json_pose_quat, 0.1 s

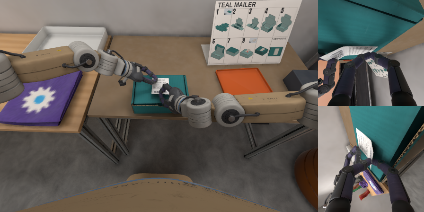R 460 1 103, 69 45 -56, -62 -3 -79, 0, tips 0 -5 145, 0 6 145. L 549 33 102, 37 -64 -67, 90 42 10, 0, tips 0 5 145, 0 -5 146. Base. Head 1 57. Camera 90 2 590, 54 1 -84, 2 -100 0
{"right": {"position": [0.460, 0.001, 0.103], "rotation": [0.443, -0.699, 0.539, -0.155], "gripper": 0.000, "thumb": [0.000, -0.005, 0.145], "index": [0.000, 0.006, 0.145]}, "left": {"position": [0.549, 0.033, 0.102], "rotation": [0.366, 0.509, 0.758, -0.179], "gripper": 0.000, "thumb": [0.000, 0.005, 0.145], "index": [0.000, -0.005, 0.146]}, "base": [0.000, 0.000, 0.000], "head": [0.024, 1.001]}

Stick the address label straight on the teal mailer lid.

{"right": {"thumb": [0.000, 0.019, 0.129], "index": [0.000, -0.028, 0.121]}, "left": {"position": [0.548, 0.033, 0.093], "thumb": [0.000, -0.020, 0.130], "index": [0.000, 0.032, 0.119]}, "head": [0.021, 1.001]}
